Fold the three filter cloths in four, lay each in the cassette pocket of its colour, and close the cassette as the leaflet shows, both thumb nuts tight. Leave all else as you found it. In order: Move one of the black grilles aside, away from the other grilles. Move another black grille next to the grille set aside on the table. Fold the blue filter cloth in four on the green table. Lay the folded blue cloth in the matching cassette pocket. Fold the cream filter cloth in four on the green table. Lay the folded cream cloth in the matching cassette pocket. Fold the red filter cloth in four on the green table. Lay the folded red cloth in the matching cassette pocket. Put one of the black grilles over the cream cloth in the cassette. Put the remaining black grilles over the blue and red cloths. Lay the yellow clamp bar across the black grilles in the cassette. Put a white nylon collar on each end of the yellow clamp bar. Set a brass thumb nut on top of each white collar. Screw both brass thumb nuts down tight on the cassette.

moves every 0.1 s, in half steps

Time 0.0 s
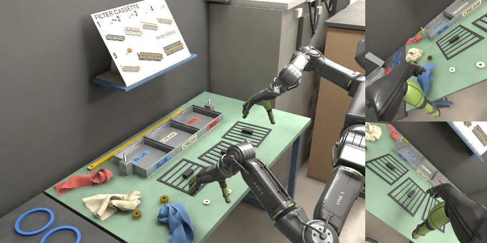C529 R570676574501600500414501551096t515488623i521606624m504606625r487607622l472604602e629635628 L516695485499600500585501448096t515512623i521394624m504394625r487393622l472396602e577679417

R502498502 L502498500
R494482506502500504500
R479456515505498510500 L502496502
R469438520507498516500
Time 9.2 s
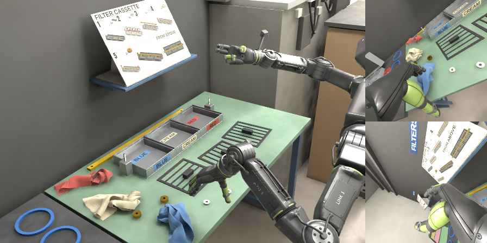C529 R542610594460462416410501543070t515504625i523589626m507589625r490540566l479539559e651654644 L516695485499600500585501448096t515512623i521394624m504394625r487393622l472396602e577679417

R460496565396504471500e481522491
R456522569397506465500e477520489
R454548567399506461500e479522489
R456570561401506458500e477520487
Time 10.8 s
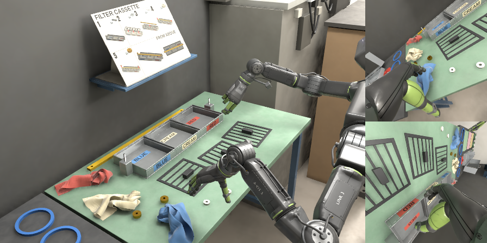C529 R548694638459579545460528413070t515504625i523589626m507589625r490540566l479539559e645672639 L516695485499600501585501448096t515512623i521394624m504394625r487393622l472396602e577679417

R576538491439530456500
R567524488447524461500
R557512486454518467500
R549504489462514472500
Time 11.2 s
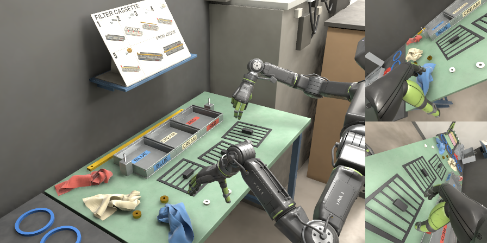C529 R563700634489598514450507414070t515504625i523589626m507589625r490540566l479539559e647674639 L516695485499600500585501448096t515512623i521394624m504394625r487393622l472396602e577679417

R540500491470510478500
R530500494479506483500
R520500495487504489500
R512498497494502494500
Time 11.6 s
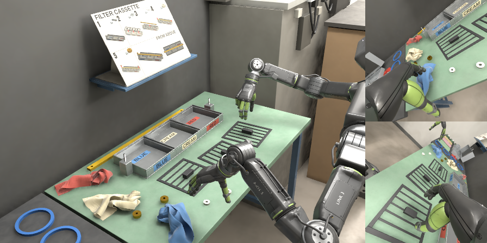C529 R569700632500600500447500415070t515504625i523589626m507589625r490540566l479539559e648674639 L516695485499600500585501448096t515512623i521394624m504394625r487393622l472396602e577679417

hold
hold
R502514500t500503500i500498500m500498500
R502530500t500506500i500497500m500496500r500500499
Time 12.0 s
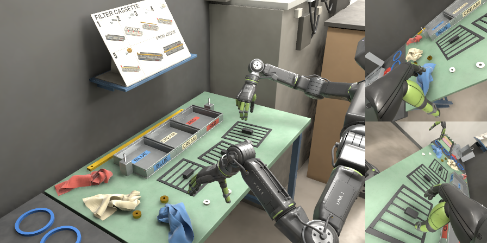C529 R569703632500600500447500415068t515505625i523588626m506588625r490540566l479539559e648675639 L516695485499600500585501448096t515512623i521394624m504394625r487393622l472396602e577679417

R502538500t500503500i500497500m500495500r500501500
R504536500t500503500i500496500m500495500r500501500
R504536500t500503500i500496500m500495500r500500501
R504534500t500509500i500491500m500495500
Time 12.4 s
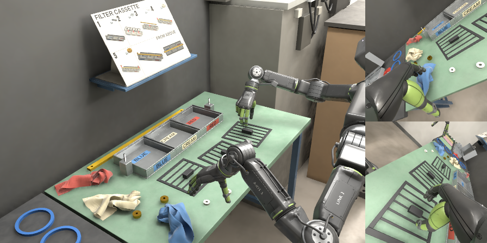C529 R569711632500600500447500415058t515510625i523583626m506582625r490540566l479539559e649679638 L516695485499600500585501448096t515512623i521394624m504394625r487393622l472396602e577679417

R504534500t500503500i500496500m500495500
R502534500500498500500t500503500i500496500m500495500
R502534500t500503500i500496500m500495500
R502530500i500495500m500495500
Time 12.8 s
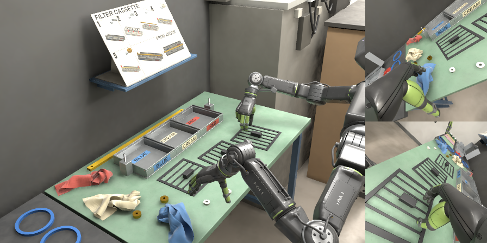C529 R569718632501600500447500415046t515515625i523577626m506576625r490540567l479539559e650682637 L516695485499600500585501448096t515512623i521394624m504394625r487393622l472396602e577679417

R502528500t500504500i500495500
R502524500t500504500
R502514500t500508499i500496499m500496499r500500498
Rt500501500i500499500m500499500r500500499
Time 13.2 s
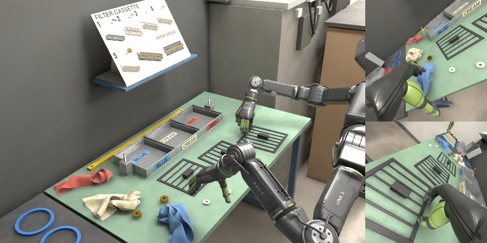C529 R569723632500600500447500415035t515521624i523572625m506572625r490540566l479539559e650684636 L516695485499600500585501448096t515512623i521394624m504394625r487393622l472396602e577679417

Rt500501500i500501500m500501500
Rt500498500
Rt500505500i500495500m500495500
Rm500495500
